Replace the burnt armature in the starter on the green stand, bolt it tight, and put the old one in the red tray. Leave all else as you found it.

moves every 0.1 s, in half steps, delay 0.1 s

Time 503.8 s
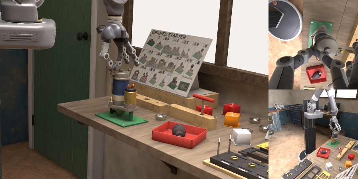C515 R487595708500600501565499576000t500488676i530609669m500508678r470609669e448440676

R499500502498394499500
R497500500500394500500
R497500497499392502500
R500500497500392500500e520504480
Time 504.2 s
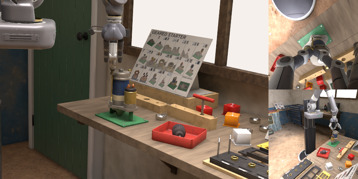C515 R486595708500600500476500597000t500488676i530610668m500508678r470610668e455440669

R498500499500394500500
R498502499500394500500
R500502497500394500500
R500500497500392500500t500501499m500497499
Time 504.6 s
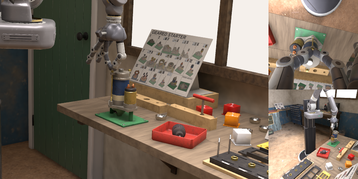C515 R486595707500600500417500556000t500488676i530610668m500508678r470610668e458441665

R500498497500392500500
R500500497500394500500
R501502498500402500500m500497498
R501510498501438498500t500502499
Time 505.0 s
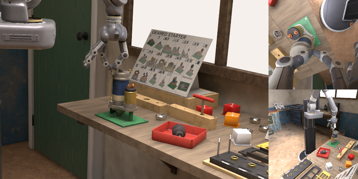C515 R486595707500600500403500476000t500487675i530610668m500508678r470610668e464442658

R500516500501488498500
R499512502500546500500
R500510503499590502500t500504499i500502499m500494499r500502499
R499510504500608500500t500505499i500503498r500503499
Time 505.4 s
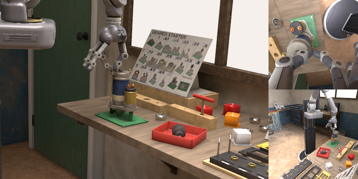C515 R486596707500600500404500473000t500487675i530610668m500507676r470610668e465443659

R502510504500612500500m500493499r500503498e472496539
R502510504500612500500t500506498e475498539
R503510503500610500500t500507498m500492498r500499500e479500535
R506510502500610500500i500498501m500491497r500499501e480500533
